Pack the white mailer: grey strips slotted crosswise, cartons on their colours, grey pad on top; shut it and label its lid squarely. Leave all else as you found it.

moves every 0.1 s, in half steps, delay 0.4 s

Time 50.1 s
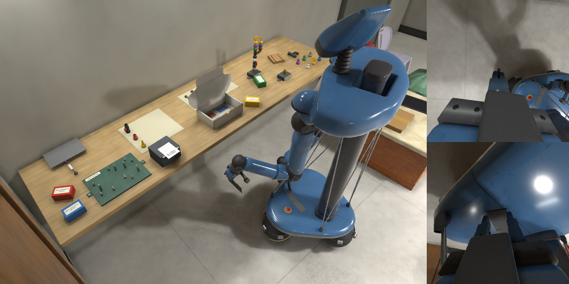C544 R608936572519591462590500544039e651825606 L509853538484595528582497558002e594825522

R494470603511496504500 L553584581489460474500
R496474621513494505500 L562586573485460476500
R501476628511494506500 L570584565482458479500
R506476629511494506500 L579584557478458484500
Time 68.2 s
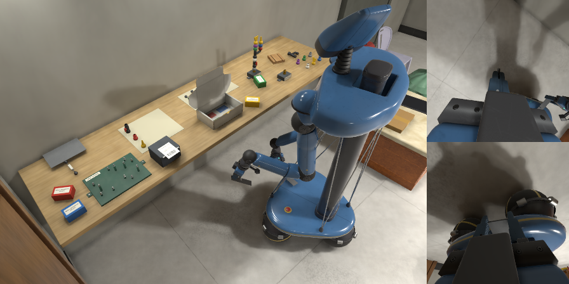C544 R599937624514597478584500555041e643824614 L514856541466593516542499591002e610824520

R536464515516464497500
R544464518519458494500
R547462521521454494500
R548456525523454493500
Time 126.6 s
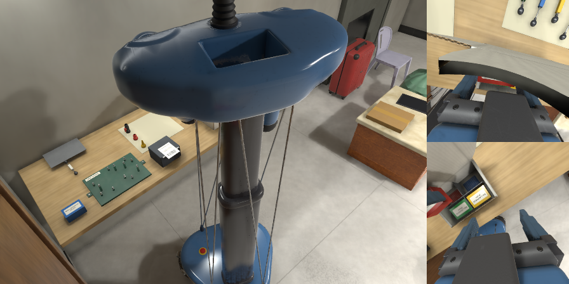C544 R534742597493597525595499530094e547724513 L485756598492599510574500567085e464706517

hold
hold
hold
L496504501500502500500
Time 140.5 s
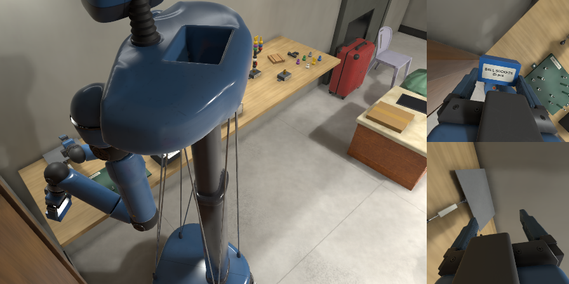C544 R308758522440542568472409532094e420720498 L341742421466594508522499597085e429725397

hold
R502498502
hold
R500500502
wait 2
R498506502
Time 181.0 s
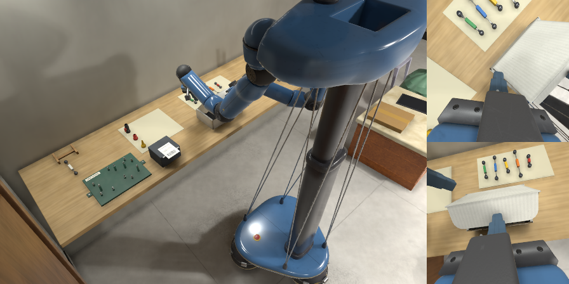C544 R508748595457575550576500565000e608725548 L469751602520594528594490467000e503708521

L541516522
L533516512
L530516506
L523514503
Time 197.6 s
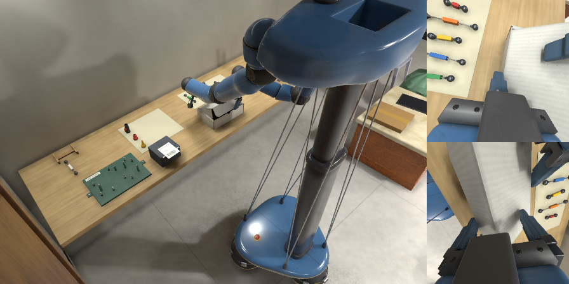C544 R511764604482596523440471574094e593722557 L483773618545581539566500424000e498697532

R490502512495500495500
R492502510
R495500505498500498500
hold
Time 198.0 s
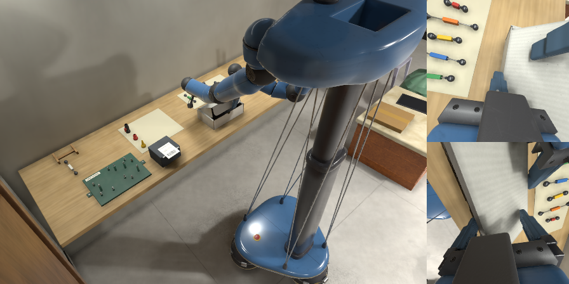C544 R508765607485597519439476575094e588719561 L483773618545581539566500424000e498697532

R498500500
hold
hold
hold
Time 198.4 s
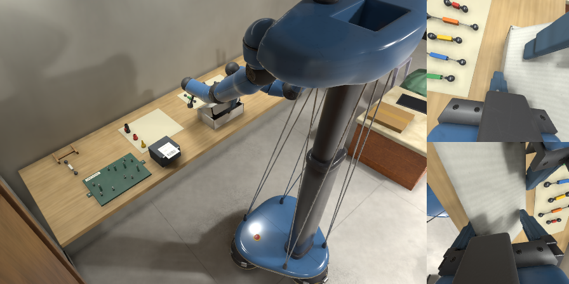C544 R507766608487598516438479576094e585718562 L483773618545581539565500424000e498697532

R500500500
R500502500
R500504500
R500506502498500500500
R500508502496498499500
R500508502495498495500
R500508500493500493500
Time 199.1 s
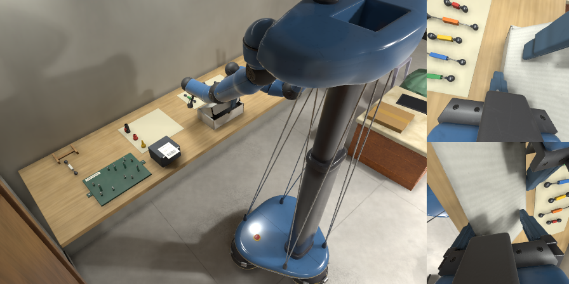C544 R507766608487598516438479576094e585718562 L483773618545581539566500424000e498697532

R500508500491500494500
R502510498490500492500
R503512495490500490500
R505514495490500490500
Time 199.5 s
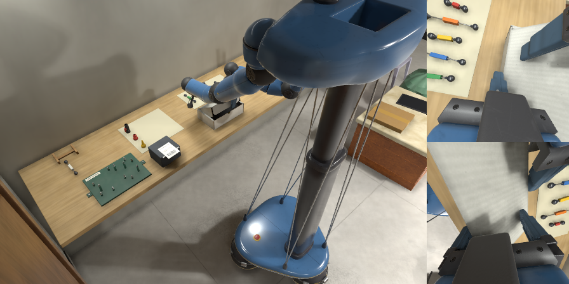C544 R507767609489599512437484576094e583717564 L483773618545581539566500424000e498697532

R505516495490500492500
hold
R504514497493500495500
hold
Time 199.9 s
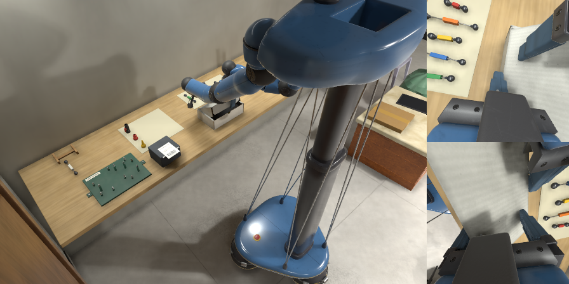C544 R506767609494599508436490577094e580715566 L483773618545581539566500424000e498697533

hold
R503514495495500497500
R505516495497500496500
R505518495500500498500
R505518495500500502500
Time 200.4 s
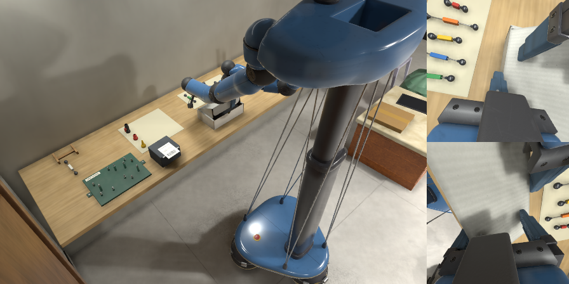C544 R506768609494600507436491577094e580715567 L483773618545581539566500424000e498697532

R505520495502500502500
R505518495504500501500
R505518495502500502500
R505516495500500502500
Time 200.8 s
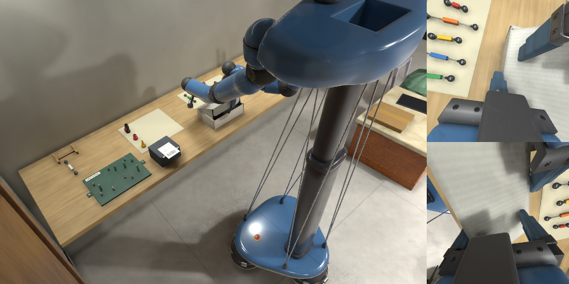C544 R507768609491599510437487576094e582716565 L483773618545581539566500424000e498697532

R505514495500500500500
hold
R505510495497500496500
hold
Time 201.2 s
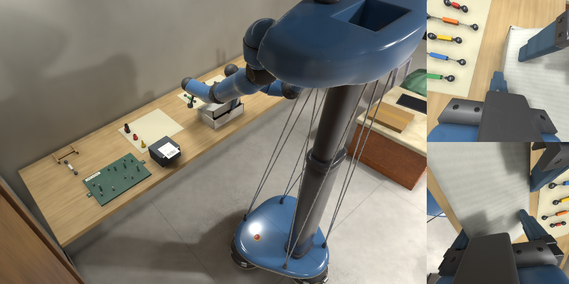C544 R507770609487598516438480575094e585718563 L483773618545581539566500424000e498697532

hold
R505510495495500497500
hold
hold
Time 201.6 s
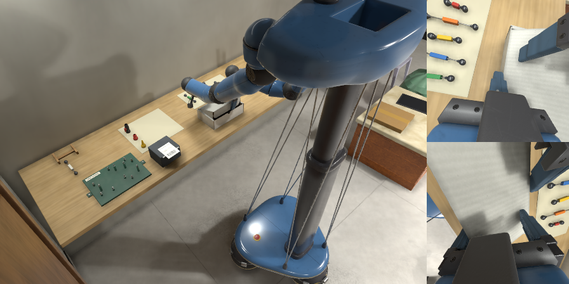C544 R507770609486598517438478575094e586719562 L483773618545581539565500424000e498697532

L500498500
L498494502
L492486500
L487476496
L486468482
L486460470
L496460458
L507460452498498500500
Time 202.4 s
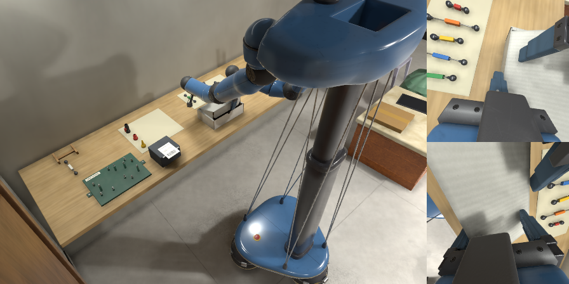C544 R507770609486598517438478575094e586719562 L482770617545581538566500424000e497697532

L525466450496496503500
L538472454497494505500
L547480458495492505500
L548488464495492505500
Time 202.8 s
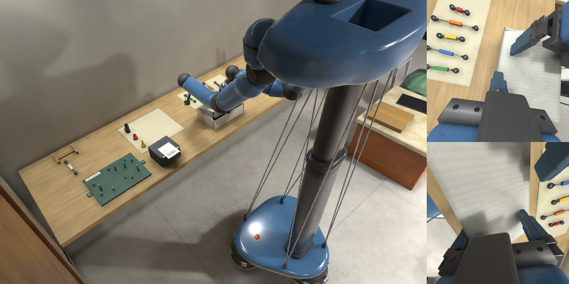C544 R507770609486598517438478575094e586719562 L481761609544581538566500425000e501707522

L541500471496494503500
L530510478498496500500
L520516486
L510518490
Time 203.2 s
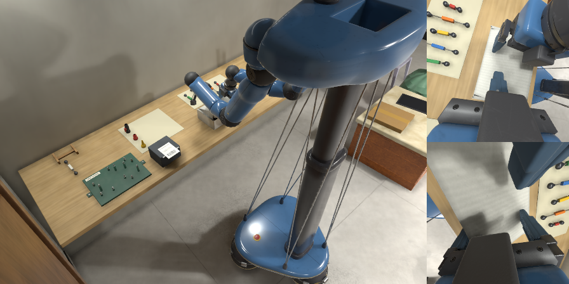C544 R507770609486598517438478575094e586719562 L490756599538584538570501429000e511716511

L505514493
L502510498
L502506498
R505508495
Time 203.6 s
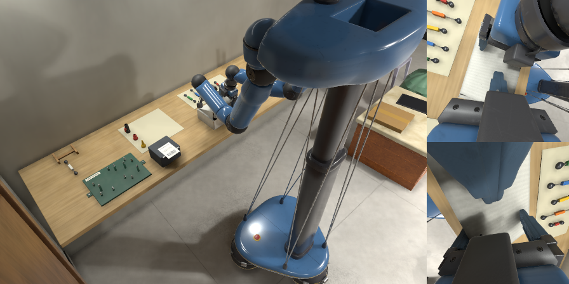C544 R507770609486598517438478575094e586719562 L495759595537585538572500430000e516719506

R505506495
R505502495 L500504500
R507496494
R509488492 L500504500
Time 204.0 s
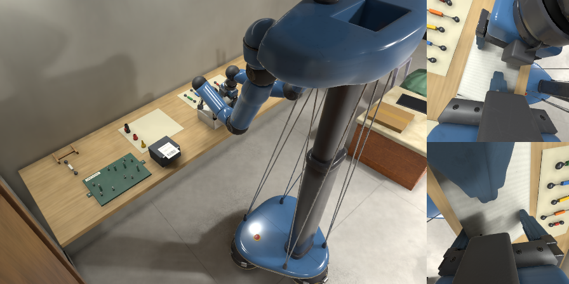C544 R507770609486597517438478575094e586719562 L495760595537584539572500430000e516719505

R507482493 L500506500
R505478493 L502506498
R508478488
R511478485
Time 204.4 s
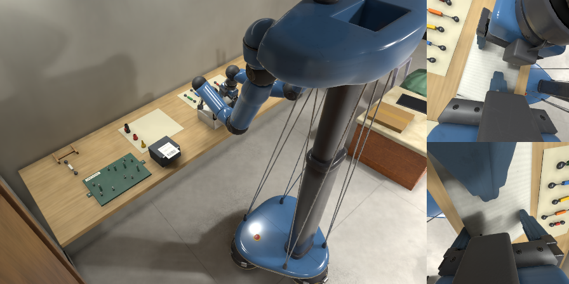C544 R508769608487598516438479575094e586719562 L495760595537584538572500430000e516719505

R511482485 L500504500
R511488485
R506494491 L500502500
R504498497
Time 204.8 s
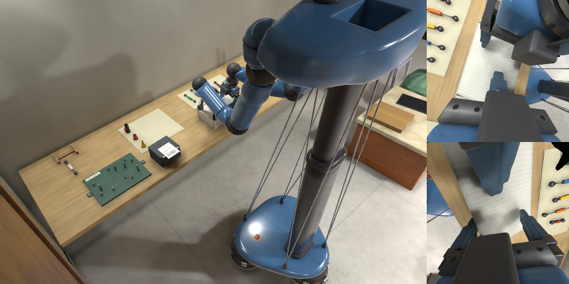C544 R510765605487598515437480575094e588719561 L495761595537584538572500430000e516719505

hold
hold
hold
hold
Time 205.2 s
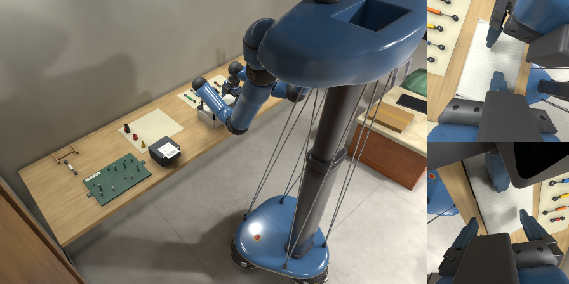C544 R511763603487598515437480576094e589720560 L495761595537585538572500430000e516719505

hold
R504494497 L500504500
R509488494 L500506500
R515478493 L502510498
R522470489 L502514498
R528462486 L502516498498500502500
R530458486 L502516498
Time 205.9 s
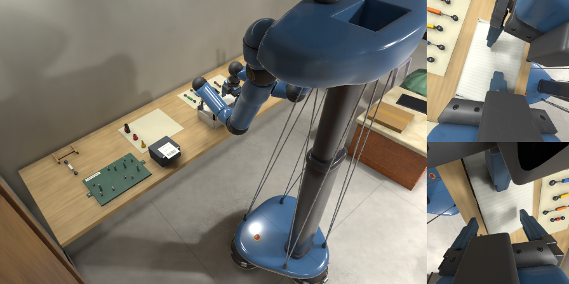C544 R512762603487598515438480576094e590720559 L495761595537585538572500430000e516719505

R528460486 L502518498
R524466487 L502518498
R516476491 L500516498
R511486496 L500514498
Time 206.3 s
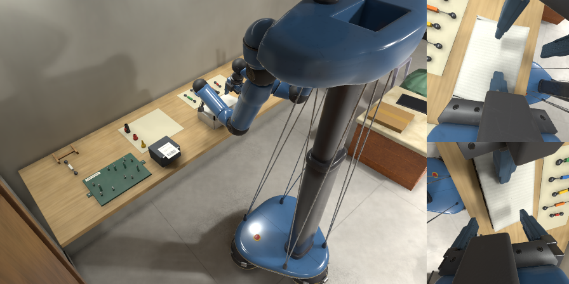C544 R517755600487598515438480575094e593722558 L496764594537585538572500430000e517719504

L500512500
L500510500
L500506500
L500504500
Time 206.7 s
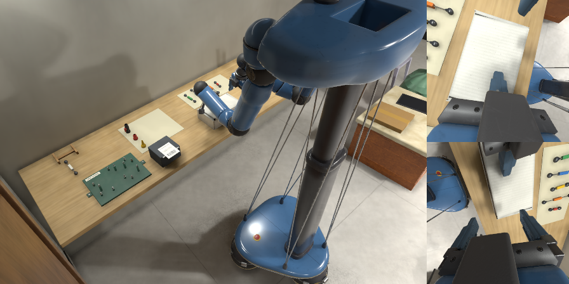C544 R522748598487598515438480575094e595722557 L496768594537585538572500430000e517720504

hold
hold
hold
hold
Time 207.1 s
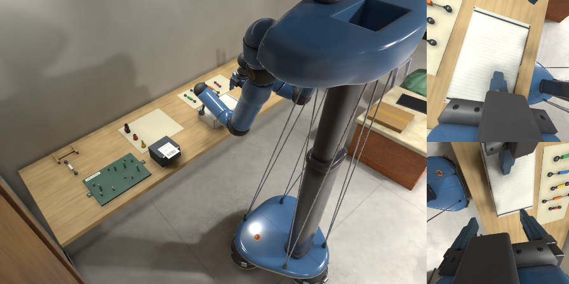C544 R522748598487598515437480576094e595722557 L496769594536585538572500430000e517720504

hold
L500502500
L500504500
hold
L500506500
hold
L500506500
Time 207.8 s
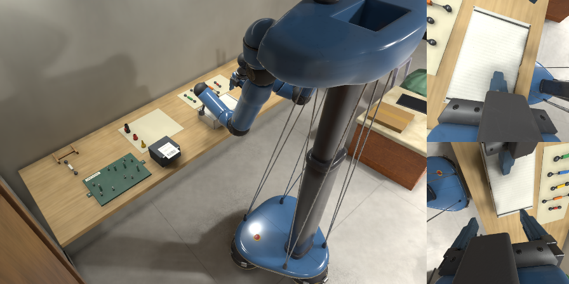C544 R522748598487598515437480576094e595722557 L496769594536585538572500430000e517720504

R500500500
hold
hold
R501506506504506499460 L500498500
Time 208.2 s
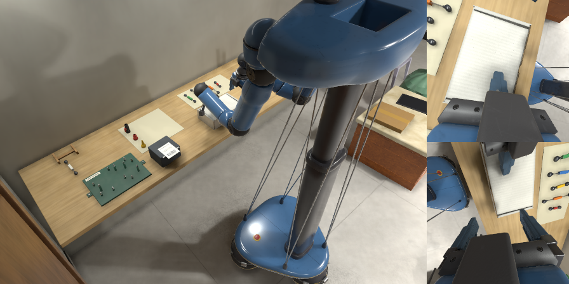C544 R522748598487598515437480576094e595722557 L496770594536585538572501430000e517720504

R505512513510512500460 L500486500
R511522524521522502460 L500466500
R517528533531530504500 L500450500
R524528540540534506500 L502444500
R527524543545534511460 L502448500500500500540
R525518544550528514460 L502464500500500500540
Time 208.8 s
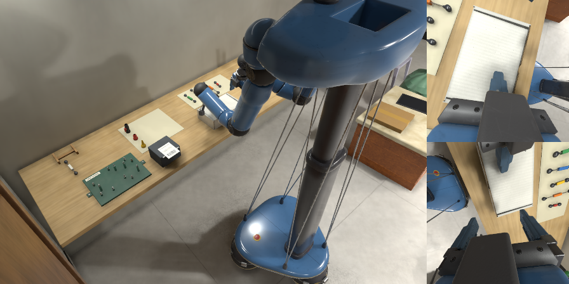C544 R523750600489597521443476578094e598723555 L496768594536585538572500430000e517720504

R522510540553522518473 L500478502500500498540
R517498531555514521500 L500490500500500498540
R511490522556506523500 L498498500500500500540
R504486509552494524500 L500500500500500500540
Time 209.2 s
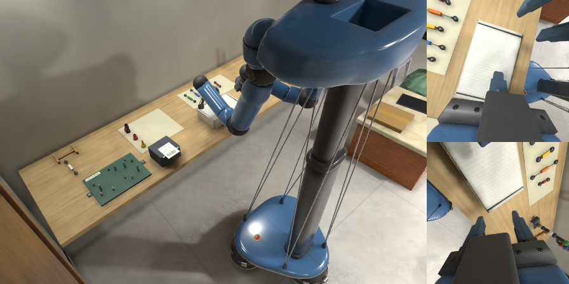C544 R528756609492585552465449578054e607725550 L496756594536585538572501430000e517719504

R498482498546486523500 L500498500500500500540
R494484491535486520500 L502500500500500500540
R492488489523488514500 L500500500500500500539
R495494495512492508500
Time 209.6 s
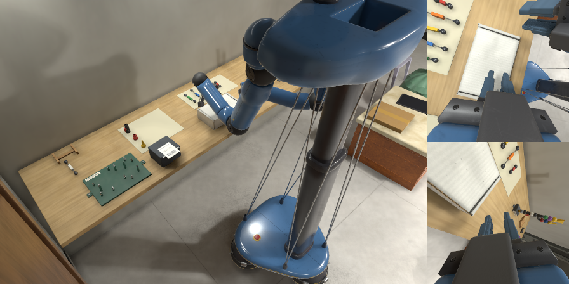C544 R531755615486555582483417553027e619725546 L496755594537585538572500430034e516719505

R500498498
R500500500502500500500
hold
hold
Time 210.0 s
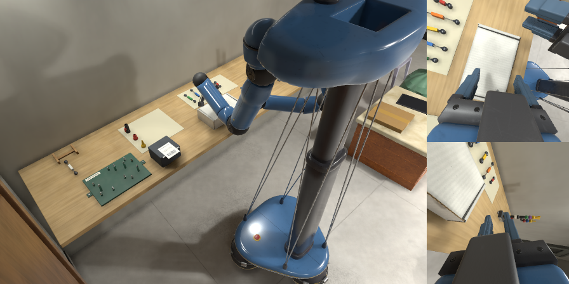C544 R530752614472532590490405530027e625725545 L496755594537585538572500430091e516719505

hold
R500498500 B500502501
B499507505
B498514510
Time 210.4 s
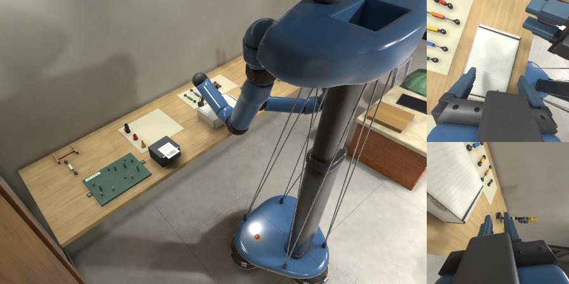C544 R530752614471531591490405529027e625725545 L496755594537585538572500430094e516719505

B497521515
B496528520
B494534525
B493539528
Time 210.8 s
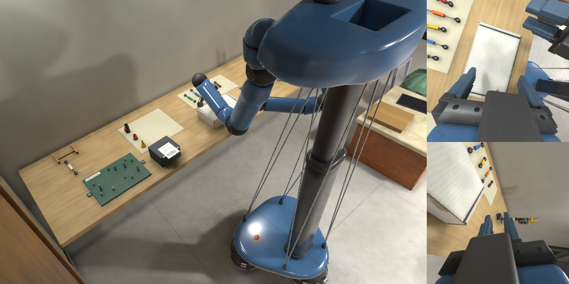C544 R527752611469531590490405529027e622725543 L493755591536585538573500431094e514719502

B492544531
B492547534
B491550537
B491552538
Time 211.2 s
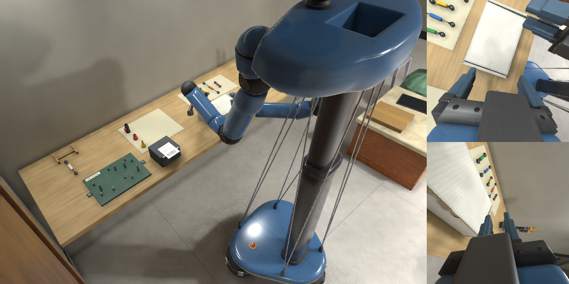C544 R509752595463531588488405528027e609725534 L477755572533585541578500437094e505719485

B491553538
B490553539
B490552539
B491550536
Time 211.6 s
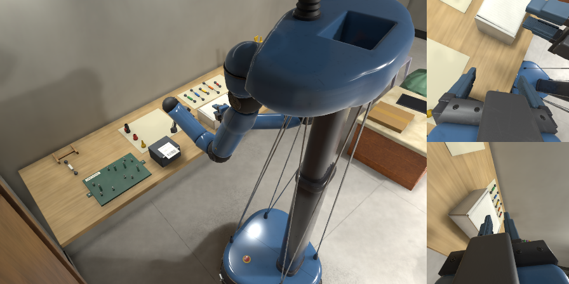C544 R484752568454531583485405527027e591725519 L455755542529585544584500446094e492719458

B492547534
B493543532
B494538528
B495533524
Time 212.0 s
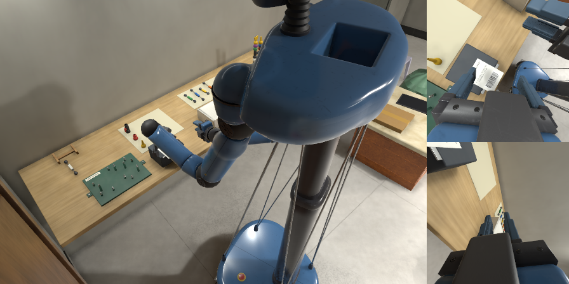C544 R462752536444531577481405525027e574725501 L436755507523585547590500456094e483719429

B495527520
B497520515
B498513509
B499506504
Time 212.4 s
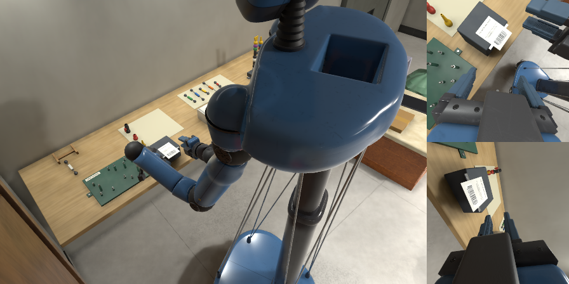C544 R447752511438531572479405523027e562725486 L424755479519585549593500464094e478719406

hold
hold
hold
hold
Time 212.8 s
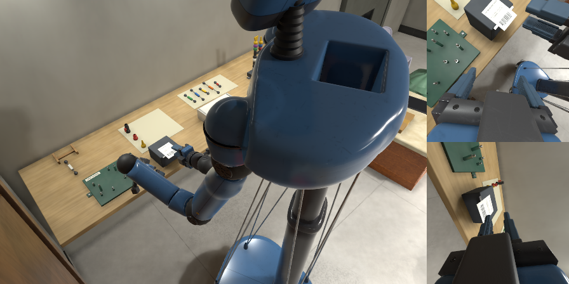C544 R443752501435531570479405522027e558725480 L421755469517585550595500467094e477719398

hold
R502510498
R507522503
R509528506
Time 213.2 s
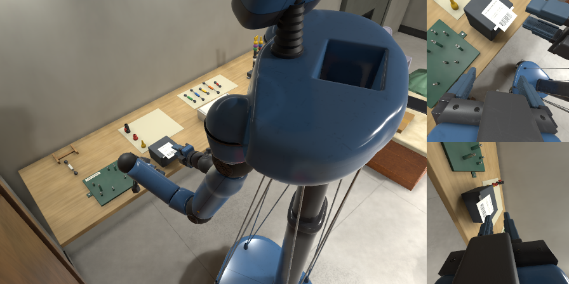C544 R443752503435531570479405523027e558725480 L421755471517585549595500467094e477719398

R507530507
R505522505
R504512501
R502504500
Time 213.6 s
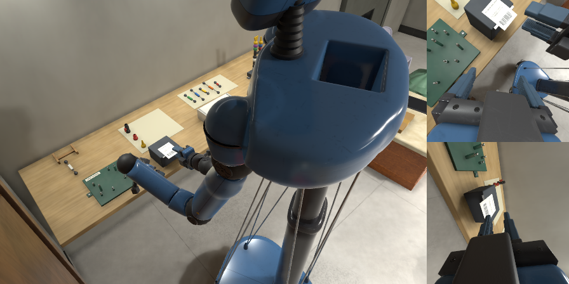C544 R444756503435531570479405522027e559725480 L421755470517585550595500467094e477719398

hold
hold
hold
R500500500
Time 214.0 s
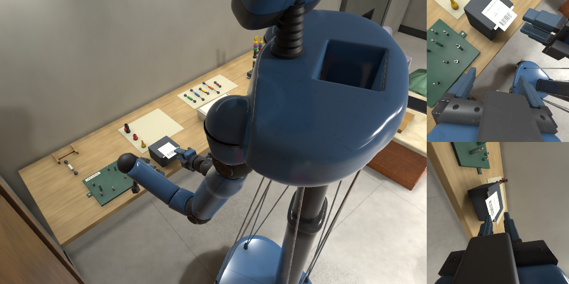C544 R445760503435531570479405522027e559725480 L421755470517585550595500467094e477719398

hold
hold
R498504500
R495510505
R490520510
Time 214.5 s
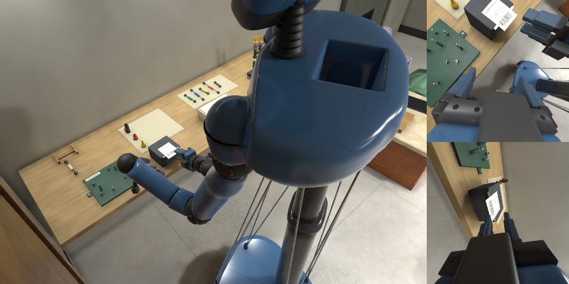C544 R445760503435531570479405522027e559725480 L421755470517585550595500467094e477719398

R486526513500498500500
R485526517
R482522520
R482514520
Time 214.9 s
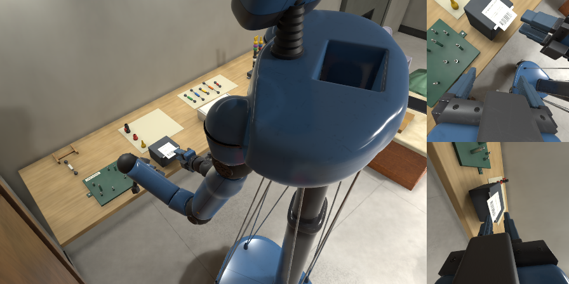C544 R444762505435531570479405522027e558725480 L421755470517585550595500467094e477719398

R484506520
R487502515
R489500508
R495500505
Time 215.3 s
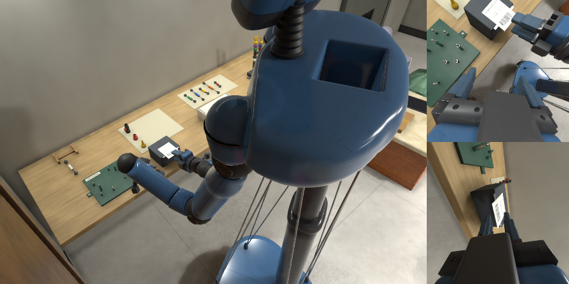C544 R440767509435531569479405522027e554725479 L421755470517585550595500467094e477719398

hold
hold
R500498500500500500473
hold
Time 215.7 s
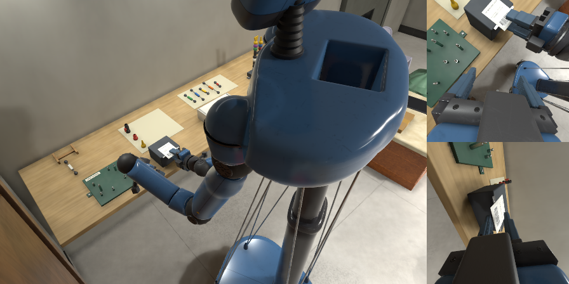C544 R437767511435531569479405522027e552725478 L421755470517585550595500467094e477719398

R500500500
hold
hold
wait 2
R502500500500500500500
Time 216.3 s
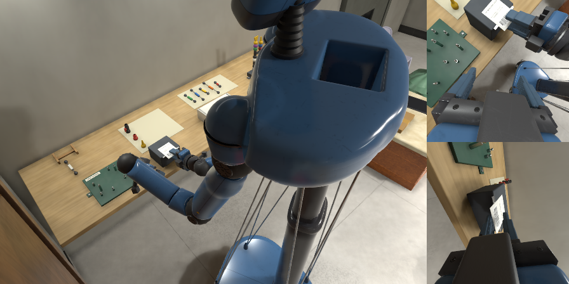C544 R437767511435531569478405522009e551725478 L421755470517585550595500467094e477719398

hold
hold
R502498498
R505494495
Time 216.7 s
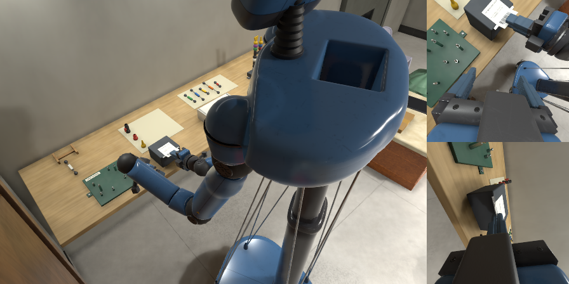C544 R437767511435531569479405522000e552725478 L421755470517585550595500467094e477719398

R509488492
R511484492
R512478487
R513472483
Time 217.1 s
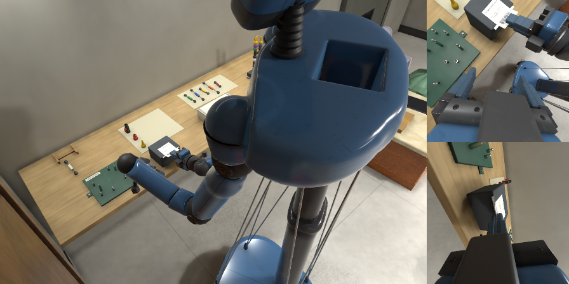C544 R438767511435531569479405522000e552725478 L421755470517585550595500467094e477719398

R517468482
R519462482
R519452482
R520444490
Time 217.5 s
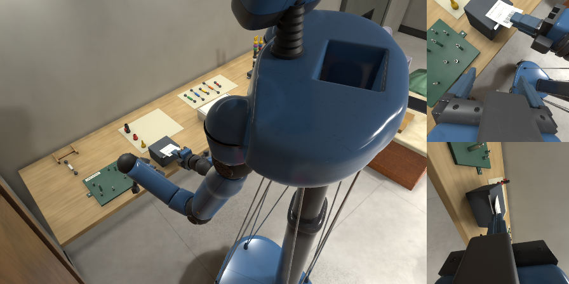C544 R440762508435531569479405522000e555725479 L421755470517585550595500467094e477719398

R518440511498502500500
R517436535496504499500
R517430562496506499500
R519428584496506501500
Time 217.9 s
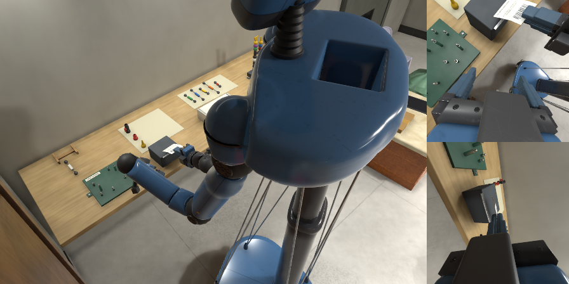C544 R445752505435531569479405523000e561725480 L421755470517585550595500467094e477719398

R525422591497506505500
R532414589501506506500
R540410586506504507500
R545406581508504509500
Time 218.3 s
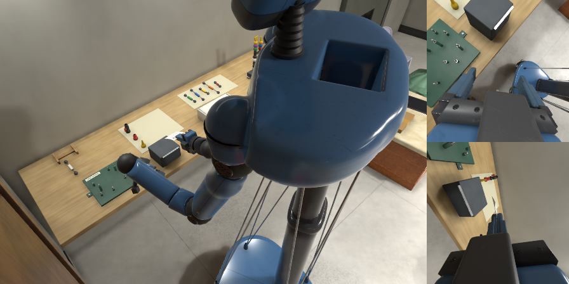C544 R448737517437534570479406527000e565724478 L421755470517585550595500467094e477719398

R551402571512504510500
R554406567515506511500
R554428565511506506500
R548460564508506498500
